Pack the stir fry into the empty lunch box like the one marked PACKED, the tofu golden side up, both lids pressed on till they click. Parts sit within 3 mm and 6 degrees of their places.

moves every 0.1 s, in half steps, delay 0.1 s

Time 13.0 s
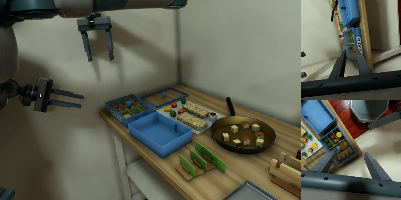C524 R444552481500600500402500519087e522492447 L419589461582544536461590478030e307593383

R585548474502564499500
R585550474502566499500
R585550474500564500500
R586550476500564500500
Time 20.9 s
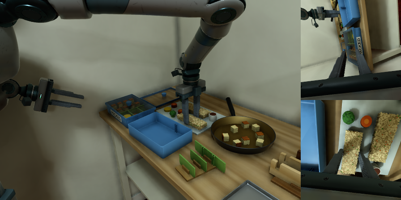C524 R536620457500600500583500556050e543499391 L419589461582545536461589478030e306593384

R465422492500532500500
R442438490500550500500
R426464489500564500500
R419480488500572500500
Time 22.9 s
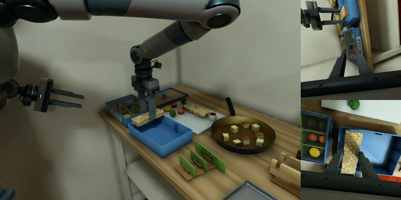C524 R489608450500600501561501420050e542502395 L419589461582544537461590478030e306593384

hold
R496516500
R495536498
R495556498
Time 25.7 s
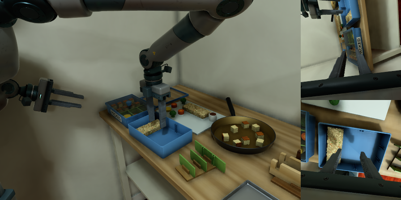C524 R499610436500600501561501420060e544494382 L419589460582544536461590478030e306593384

R504554494
R500550496
R499542498
R493526503
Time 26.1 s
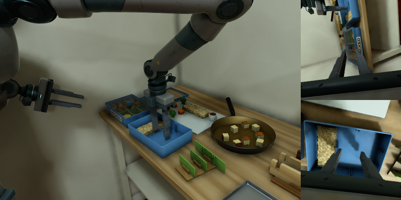C524 R502620434500600500561500420060e543498384 L419589461582545536461589478030e306593384

R489512510
R487502515
R485498516
R485496516
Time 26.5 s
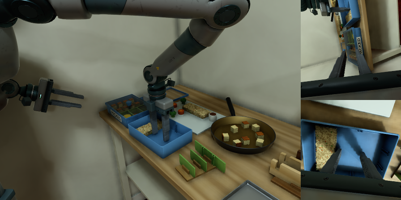C524 R500624435500600500561500420060e543501387 L419589460582544537461589478030e306593384

R485496514
hold
R492498506
R496498502
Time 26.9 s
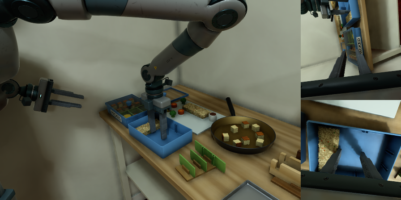C524 R498624438500600500561500420060e543503389 L419589461582544537461589478030e306593384

hold
hold
R497498499
R496498502
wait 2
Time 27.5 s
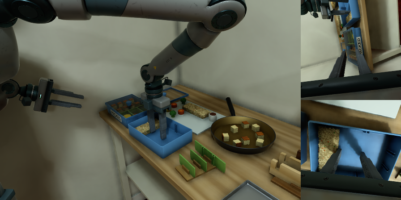C524 R498624438500600500561500420060e542503389 L419589461582544537461589478030e306593384

hold
hold
R498486496
R502472495
R506448499500496500500
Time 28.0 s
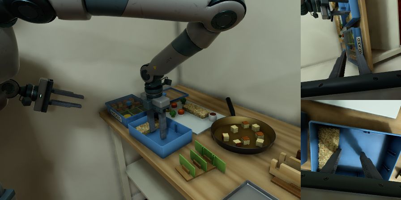C524 R498623438500600500561500421060e542503389 L419589461582544537461589478030e306593384

R514432506500488500500
R533434526500470500500
R550452545500452500511
R566472559499438498500
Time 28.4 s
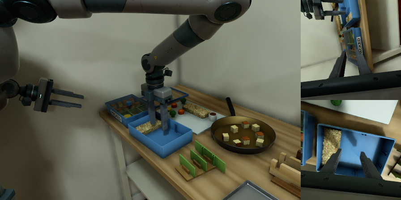C524 R500613440500600500566500425060e543497385 L419589461582544537461590478030e306593384

R570484566500434500500
R572488567500432500500
R573488565500430500500
R574488566502430499500e499502529
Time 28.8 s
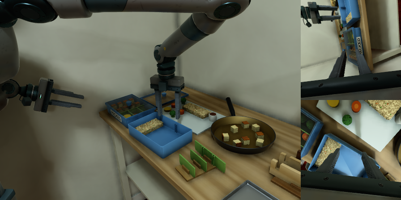C524 R513610451499600500590500456071e543496386 L419589461582545537461589478030e306593384

R572488567502430499500
R572488567502430499500
R574490566501430497500
R574490566501430497500
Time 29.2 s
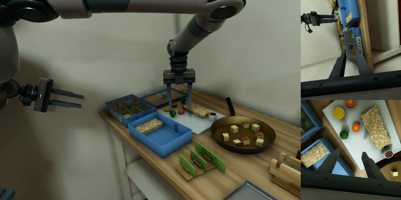C524 R526608463499600500600501497071e543497392 L419589461582544537461589478030e306593384

R571490565501430497500
R568498563502432499500
R563508556502440499500
R546526540502456499500
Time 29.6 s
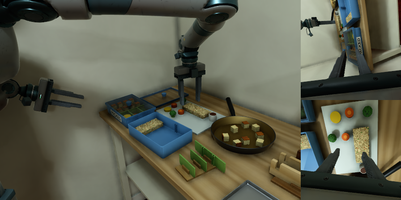C524 R539607475500600500592501538071e542500400 L419589461582544537461589478030e306593384

R527538525501472497500
R511532508
R503516501
hold
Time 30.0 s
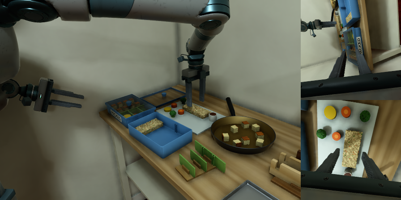C524 R546613481500600500582500557071e540504406 L419589461582545537461589478030e306593383

hold
R497496499500500500500
hold
hold
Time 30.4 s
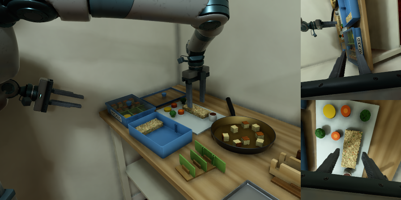C524 R546614481500600500582500557071e540505406 L419589460582544537461590478030e306593383

R497516499
R497532499
R497544499
R497540499
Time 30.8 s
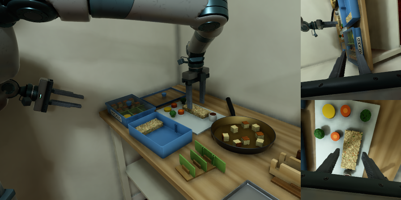C524 R546616481500600500582500557071e539506407 L419589461582544537461589478030e306593383

R497526499
hold
hold
hold
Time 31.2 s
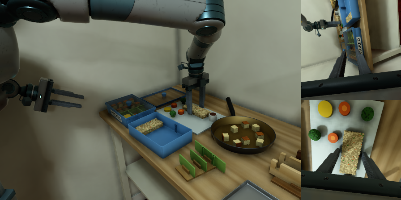C524 R546622481500600500582500557071e538509409 L419589461582544537461589478030e306593383

R498496496500500500497
hold
R499498498500500500497
hold
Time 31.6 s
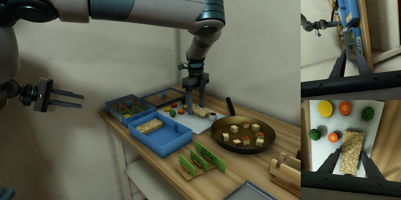C524 R546622481500600500582500557068e538509409 L419589461582544537461589478030e306593383

R497498499500500500497
hold
R497496499500500500497
R499496498
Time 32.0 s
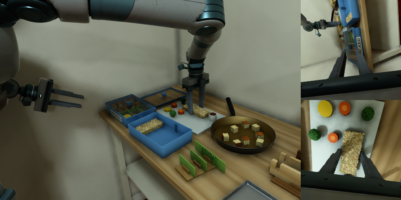C524 R546622481500600500582500557062e538509409 L419589461582544537461589478030e306593383

R499496498502500499497
hold
hold
R496496497500500500497
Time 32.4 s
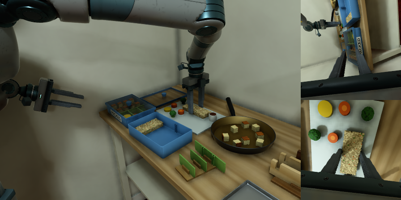C524 R546622481500600500582500557057e538509409 L419589461582544537461589478030e306593383

hold
hold
R497496499500500500497
hold
hold
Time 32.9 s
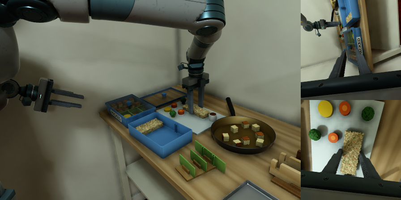C524 R546622481500600500582500557054e538509409 L419589461582544537461589478030e306593383

R499496498500500500497
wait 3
R497498499500500500497
hold
hold
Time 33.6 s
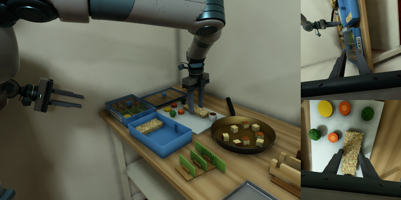C524 R546622481500600500582500557051e538509409 L419589461582544537461589478030e306593383

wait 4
R497498499500500500497
hold
hold
R498484496
R498468496
R495440494502504499500
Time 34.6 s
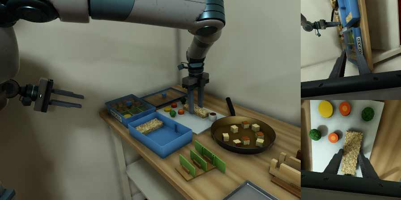C524 R546621481500600500582500557050e538509409 L419589461582544537461589478030e306593384

R486422489500512500500
R469420473500528500500
R451436457500542500500
R436462444500556500500
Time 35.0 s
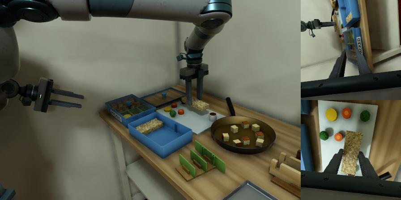C524 R543609478500600500588500548049e540503404 L419589461582544536461590478030e306593383

R428480437500564500500
R424492434498568501500
R421494434498568501500
R421494434499568503500
